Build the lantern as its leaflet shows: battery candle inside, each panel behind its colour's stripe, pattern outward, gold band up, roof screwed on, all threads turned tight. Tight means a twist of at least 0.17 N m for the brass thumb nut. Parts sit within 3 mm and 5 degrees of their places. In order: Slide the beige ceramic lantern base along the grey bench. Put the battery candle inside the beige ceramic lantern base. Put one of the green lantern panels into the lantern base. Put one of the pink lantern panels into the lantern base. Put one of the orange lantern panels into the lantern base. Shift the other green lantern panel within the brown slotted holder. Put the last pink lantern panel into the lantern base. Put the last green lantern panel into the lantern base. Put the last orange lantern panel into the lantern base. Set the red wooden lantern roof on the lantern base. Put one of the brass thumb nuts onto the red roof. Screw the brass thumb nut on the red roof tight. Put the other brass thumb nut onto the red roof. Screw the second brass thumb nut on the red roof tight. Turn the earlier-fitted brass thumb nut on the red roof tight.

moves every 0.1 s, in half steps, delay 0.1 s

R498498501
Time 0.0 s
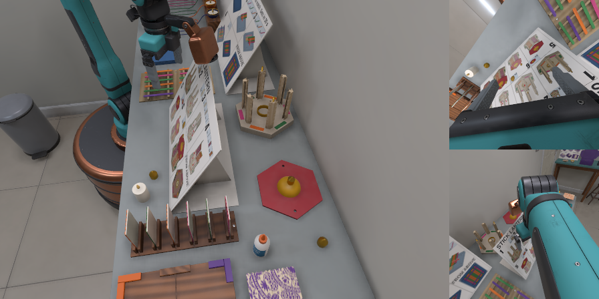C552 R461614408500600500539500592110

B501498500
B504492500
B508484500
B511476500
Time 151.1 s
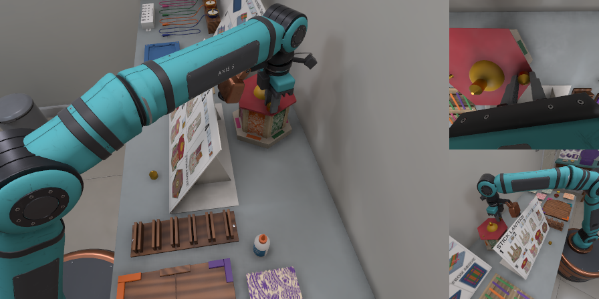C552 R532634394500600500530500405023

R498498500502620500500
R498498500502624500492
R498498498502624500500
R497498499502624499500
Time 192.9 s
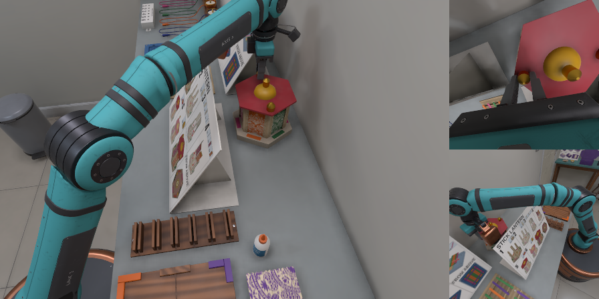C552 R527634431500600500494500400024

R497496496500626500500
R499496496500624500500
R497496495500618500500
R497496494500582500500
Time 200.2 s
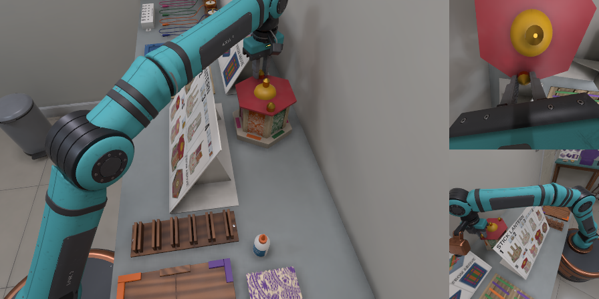C552 R528634431500600500411500454024

hold
hold
R498496495501478498510
R498496495501454498508
R497496496500418500500
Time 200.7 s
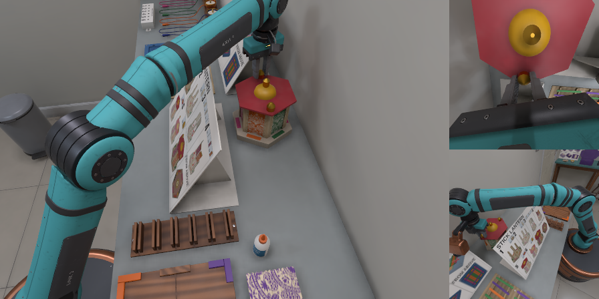C552 R528634431500600500412500453025

R497498501498394499500
R497498500498380499500
R497496500499378498500
R496496497500376500500
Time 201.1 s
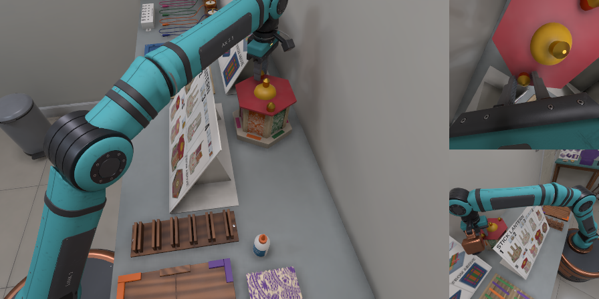C552 R528634430501600500453500412032

R498498499498376501500
R498498498498376500500
R498496500498384500500
R498496499500420500500
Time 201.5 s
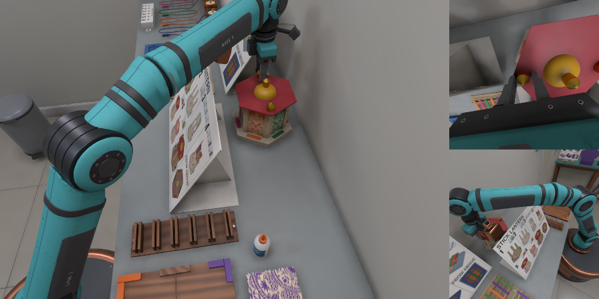C552 R528634430500600500529500404032

R498496499500460500500
hold
hold
hold
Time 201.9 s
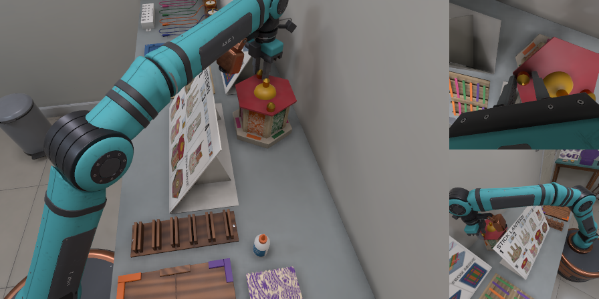C552 R528634430500600500561500421032

R496496499500524500484
R496496499500548500500
R496498499500582500500
R498498496500604500500
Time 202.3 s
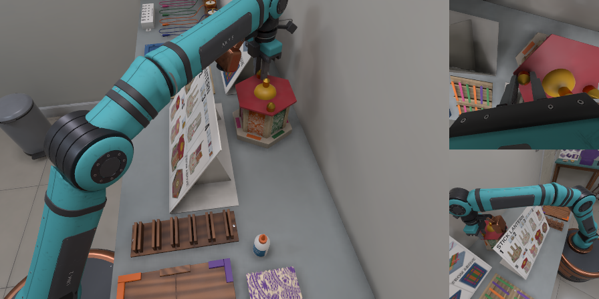C552 R528634431500600500551500414024

R499498497500620500500
R498498498500624500500
R498498496500626500490
R497498496500624500500
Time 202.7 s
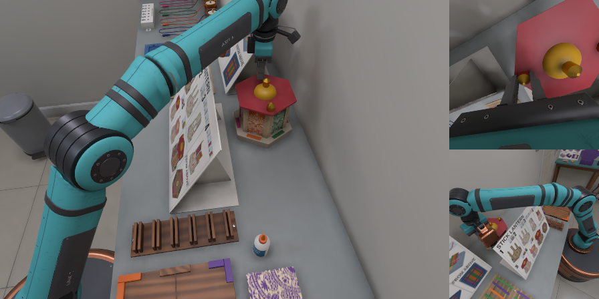C552 R528634431500600500484500401024

R499498496500624500500
R498498497500618500500
R499498496500582500500
R498498496500540500500
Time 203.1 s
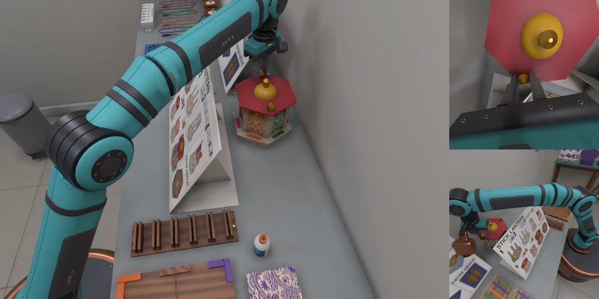C552 R528634431500600500420500441024

hold
hold
hold
R498498495500478500510
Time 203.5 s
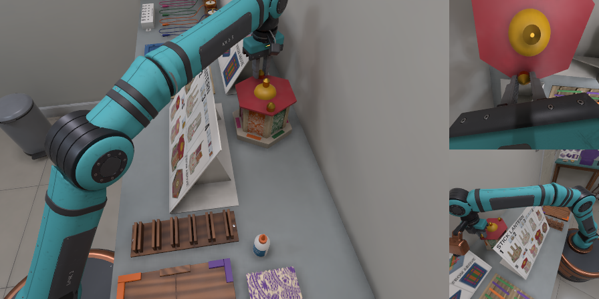C552 R528634431500600500410500455024

R498498495500454500508
R497496496500420500500
R496496499500396500500
R497496500498380499500
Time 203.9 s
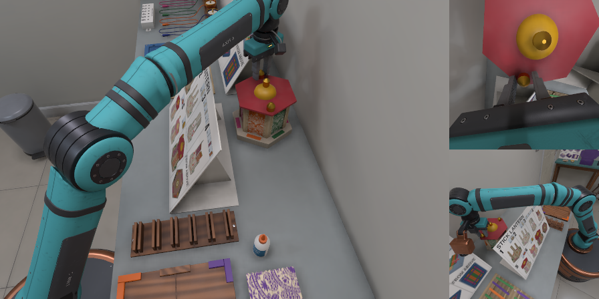C552 R528634430500600500424500435032

R497496500499376498500
R497496499500376500500
R498498499500376500500
R498498498498376500500
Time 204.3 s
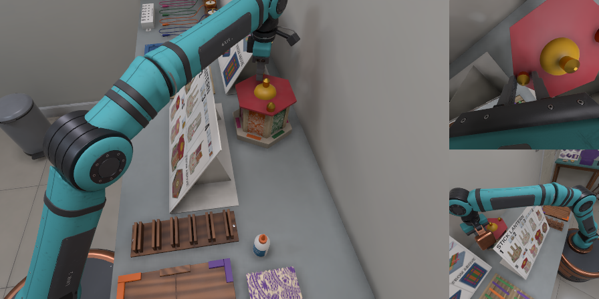C552 R528634430500600500490500400032

R498498500498384500500
R496496499498420499500
R498496499500460500500
hold
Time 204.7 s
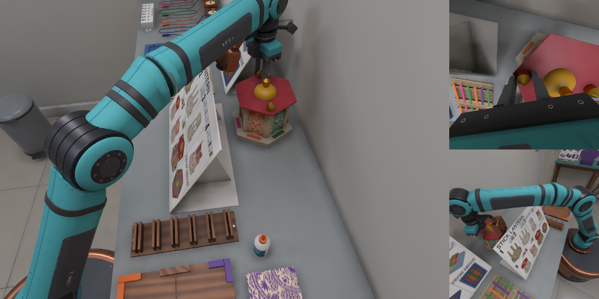C552 R528634430500600500557500418032

hold
hold
R496496499500524500484
R496496499500548500500
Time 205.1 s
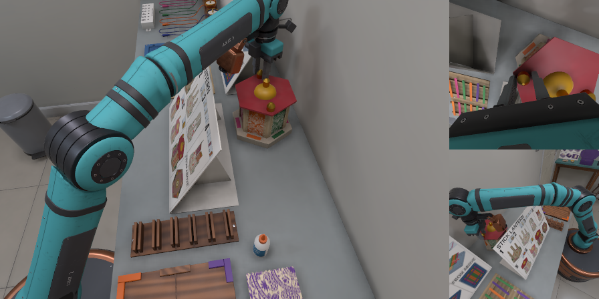C552 R528634430500600500561500421032

R497498498500582500500
R498498496500604500500
R497498497500620500500
R497498497500624500490
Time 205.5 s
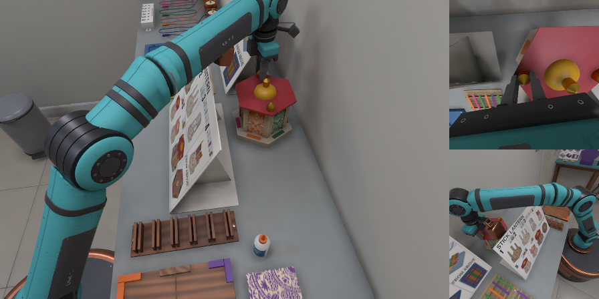C552 R528634431500600500523500403023

R498498496500626500500
R497498496500626500500
R499498496500626500500
R498498497500618500500
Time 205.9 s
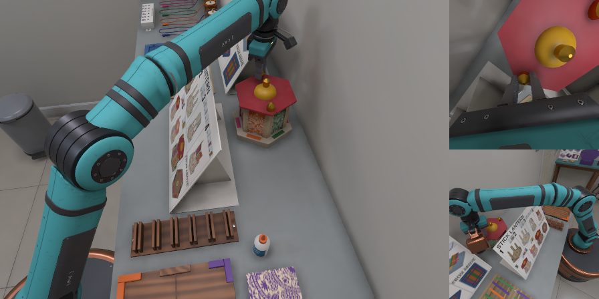C552 R528634431500600500447500415023

R497498497500582500500
hold
hold
hold
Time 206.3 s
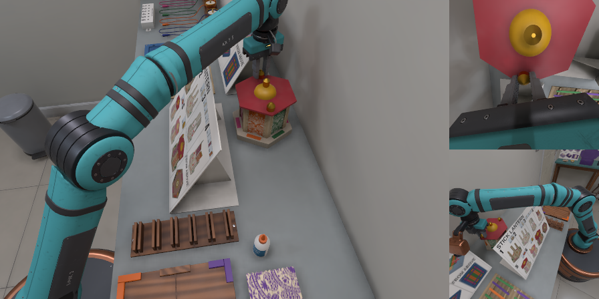C552 R528634431500600500411500455023

hold
R498496495500480500510
R498496495500454500509
R497496496500420500500
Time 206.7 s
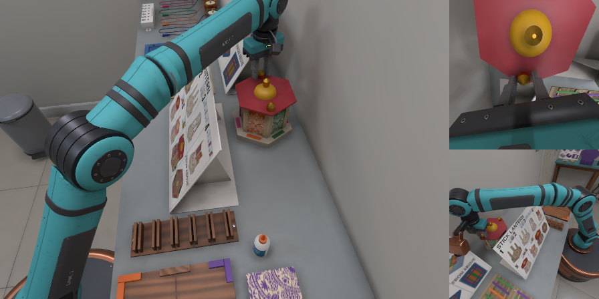C552 R528634430500600500414500450033

R496498499500396500500
R497498500500380500500
R497498500499376498500
R497496499499376498500
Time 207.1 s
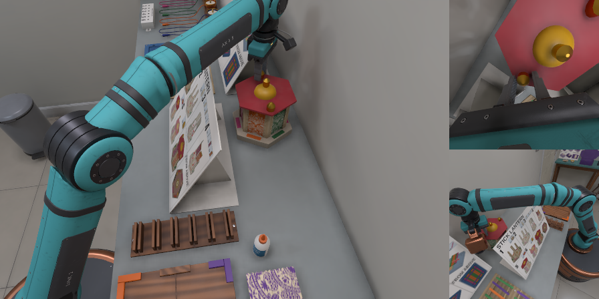C552 R528634430500600500461500408032

R498496499500376500500
R498496498498376500500
R498498498498382500500
R496498499498420499500
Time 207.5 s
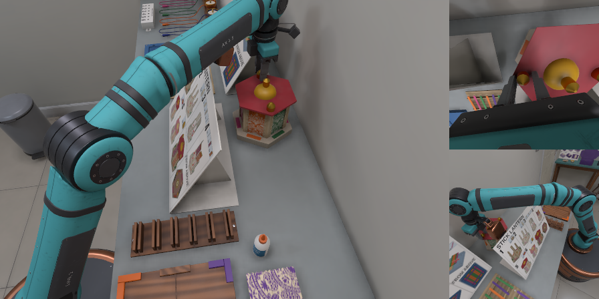C552 R528634430500600500538500407032

R496496498500462500500
hold
hold
hold
R497498500500522500484
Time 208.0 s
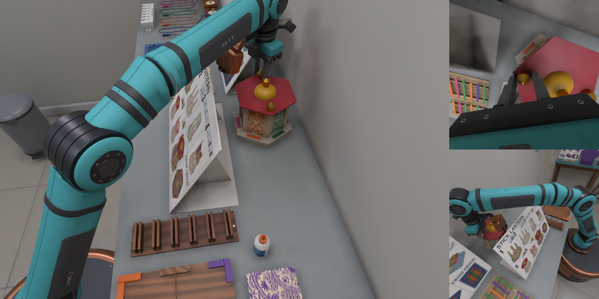C552 R528634430500600500560500420032

R497498500500546500500
R498498499500580500500
R499498497500604500500
R499498497500620500500
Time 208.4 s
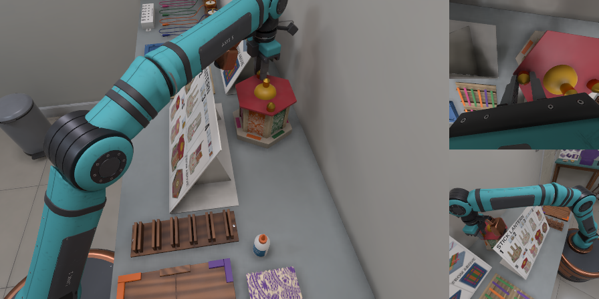C552 R528634430500600500539500408024

R499498498500624500500
R498498498500626500490
R499498496500626500500
R499498496500626500500
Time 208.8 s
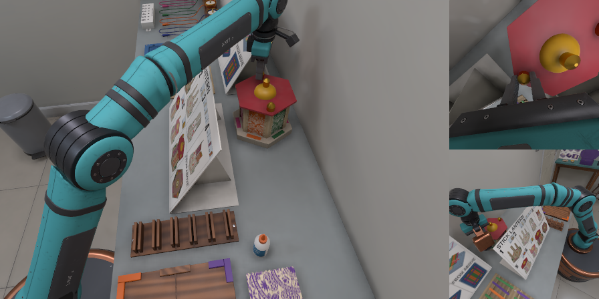C552 R528634431500600500465500406024

R499498494500618500500
R497498494500580500500
R498498493500540500500
hold
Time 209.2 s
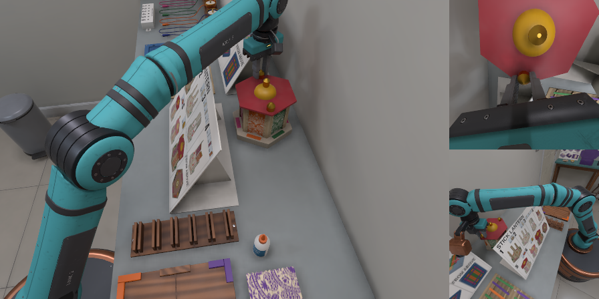C552 R528634431500600500412500452024

hold
hold
R496498494498478499510
R496498494498452499508
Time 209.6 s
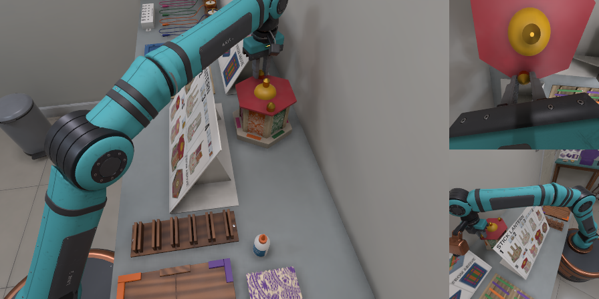C552 R528634431500600501410500456024

R497496496498418499500
R497496501500396500500
R499498502500380500500
R497496500500376500500
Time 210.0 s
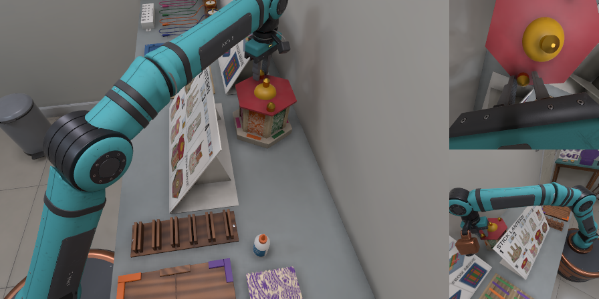C552 R528634430500600500437500423032

R497496499499376498500
R498496499499376498500
R498498498498376500500
R498498498498384500500
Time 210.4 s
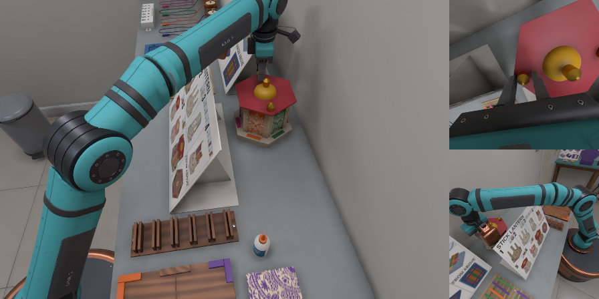C552 R528634430501600501510500400032

R498498499498420499500
R496496498500462500500
R496496499500490500500
hold
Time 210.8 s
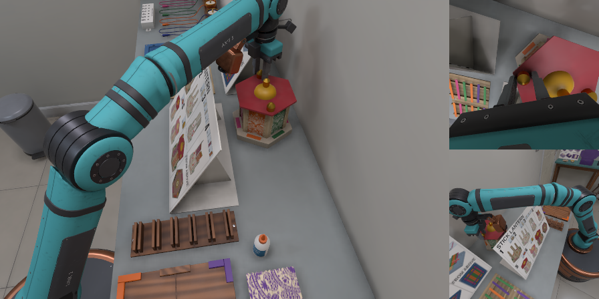C552 R528634430500600500560500420032

hold
R498496499500522500484
R498496499500548500500
R498496499500582500500
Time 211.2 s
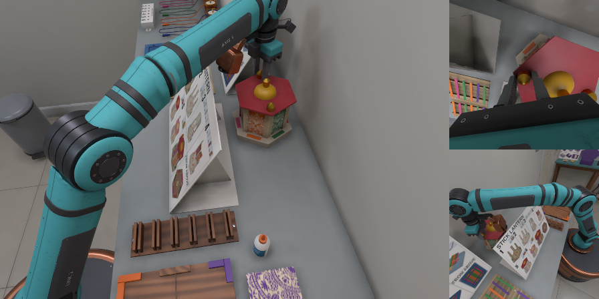C552 R528634430500600500558500419024

R498496499500606500500
R499496497500620500500
R498496498500624500500
R498496496500624500500
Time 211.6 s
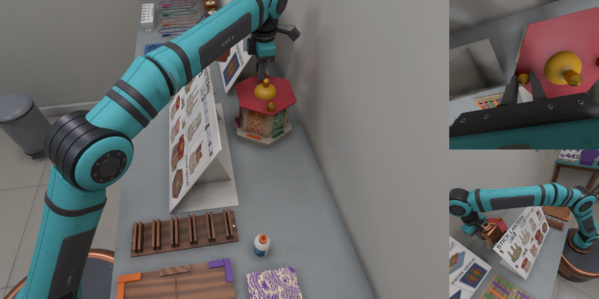C552 R527634431500600500503500400024

R499496496500624500500
R499496496500624500500
R499496494500618500500
R497496494500582500500
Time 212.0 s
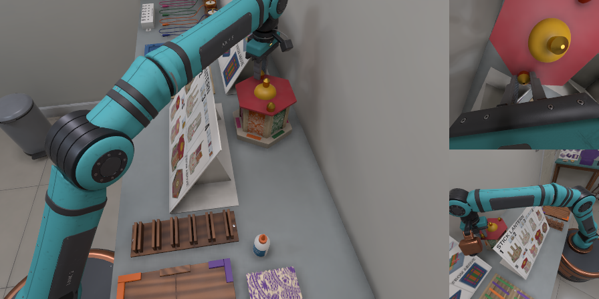C552 R528634431500600500432500427024

hold
R497496494498512499500
hold
hold
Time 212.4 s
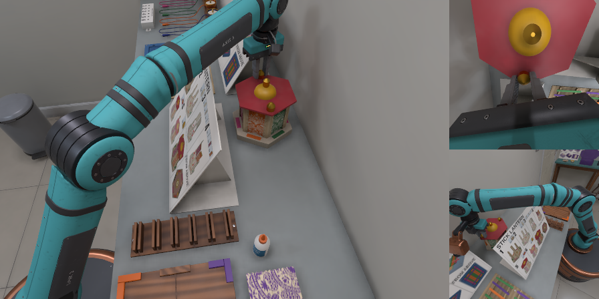C552 R528634431500600501411500455024

R498496495498478499510
R498496495498452499508
R498496495498418499500
R497498498500396500500
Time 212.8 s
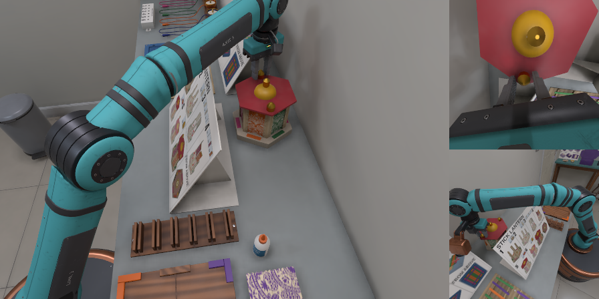C552 R528634430500600500416500445032

R497498500500382500500
R497498500500376500500
R497496499500376500500
R498498499500376500500
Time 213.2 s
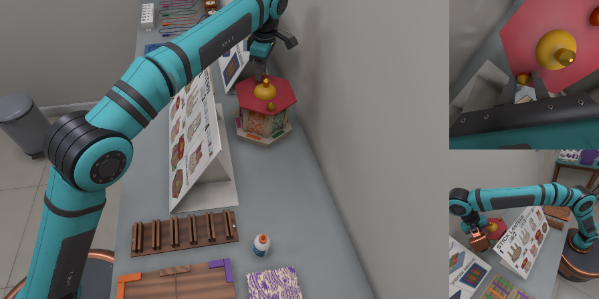C552 R528634430500600500471500404032

R498496498500376500500
R498496500498382498500
R498496499498420499500
R496498498498462499500
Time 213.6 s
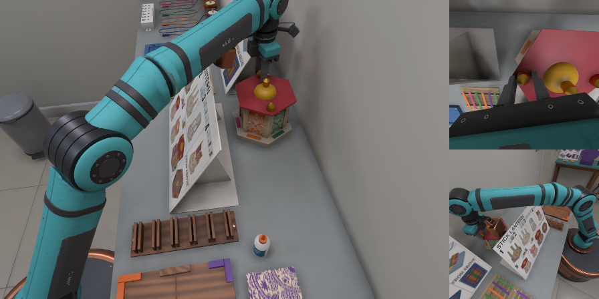C552 R528634430500600501546501411032

R497498498
hold
hold
R498496499500522500484
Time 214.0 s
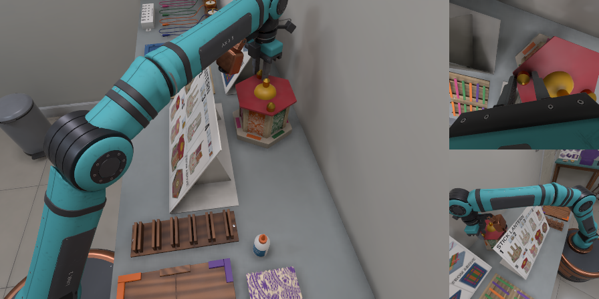C552 R528634430500600500561500420032

R498496499500546500500
R498496499500580500500
R498496499500604500500
R499498497500620500500
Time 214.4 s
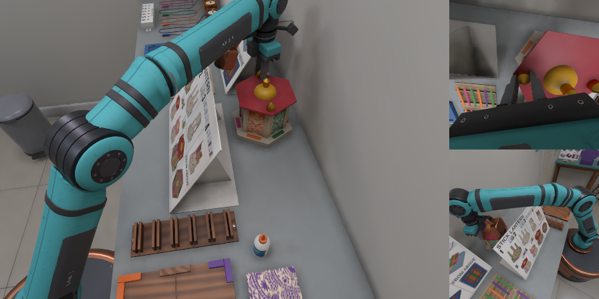C552 R528634431500600500539500408024

R499498498500626498500
R498498496500626500500
R497496496500626500500
R499496496500624500500
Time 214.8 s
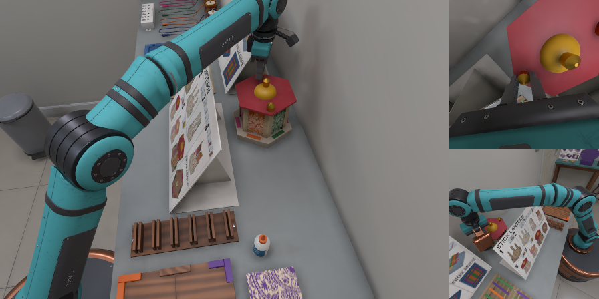C552 R528634431500600500465500406024

R497498495502618499500
R497496494501582499500
hold
R497496494498510499500
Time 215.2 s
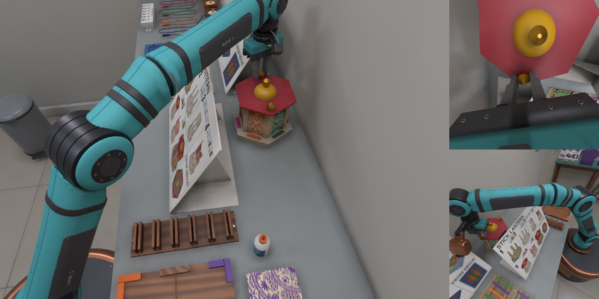C552 R528634431500600501412500452024

hold
hold
R496496494498478499510
R496496494498454499508
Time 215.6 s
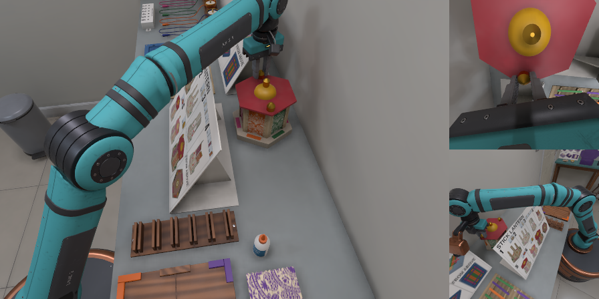C552 R528634431500600501411500455024

R497496496498420499500
R498498499500396500500
R499500502500380500500
R499498498500376500500
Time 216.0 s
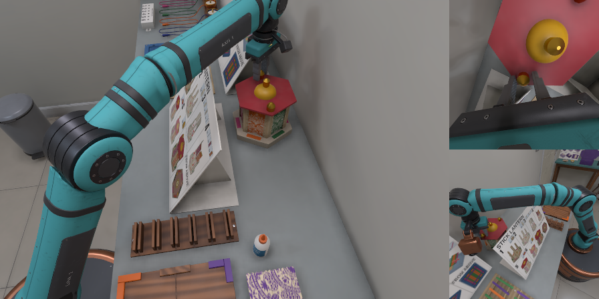C552 R528634430500600500444501417032

R497496499497376499500
R498496499498376499500
R496496500498376500500
R498498500500384500500
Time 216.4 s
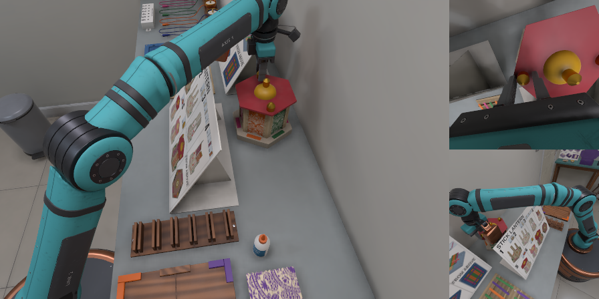C552 R528634430501600500519500402032

R498498499500420500500
hold
R497496498498490499500
hold
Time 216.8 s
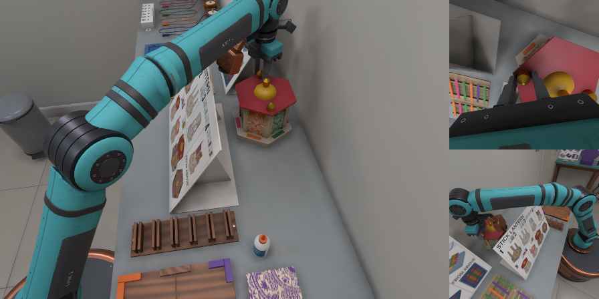C552 R528634430500600500560500420032

hold
R498496499500522500484
R497496500500548500500
R497496498500582500500
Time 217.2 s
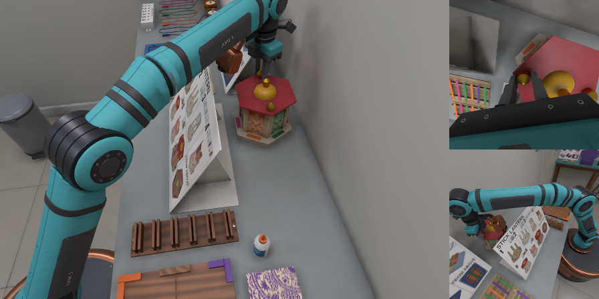C552 R528634430500600500555500417024

R497496498500606500500
R497498497500620500500
R498498498500624500500
R498498496502624500490
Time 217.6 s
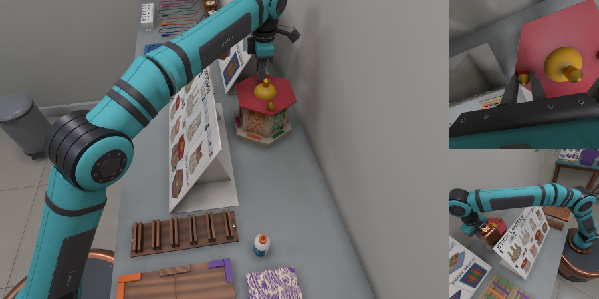C552 R528634431500600500493500400024

R497496496502624500500
R499496496502624499500
R497496495500618500500
R497496494500582500500
